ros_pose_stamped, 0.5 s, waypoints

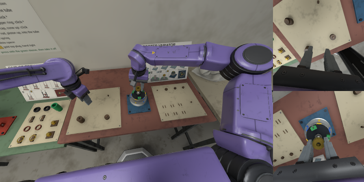R 470 -74 172, 0 0 -100, 25 97 0, 32. L 425 216 176, 0 0 -100, -62 -78 0, 34. Base. Head -9 53. Camera 124 -11 604, 60 -9 -80, -15 -99 0
right_pose: {position: {x: 0.4703, y: -0.0745, z: 0.1721}, orientation: {x: -0.125, y: -0.992, z: 0.000, w: 0.001}}
right_gripper: {position: 0.0323}
left_pose: {position: {x: 0.4250, y: 0.2157, z: 0.1761}, orientation: {x: 0.944, y: -0.330, z: 0.001, w: 0.001}}
left_gripper: {position: 0.0344}
base: {forward: 0.0000, left: 0.0000, turn_left: 0.000}
head: {pan: -0.150, tilt: 0.919}

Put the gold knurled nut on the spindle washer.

right_pose: {position: {x: 0.4705, y: -0.0753, z: 0.1541}, orientation: {x: -0.126, y: -0.992, z: 0.000, w: 0.001}}
right_gripper: {position: 0.0223}
left_pose: {position: {x: 0.4248, y: 0.2156, z: 0.1764}, orientation: {x: 0.944, y: -0.330, z: 0.001, w: 0.000}}
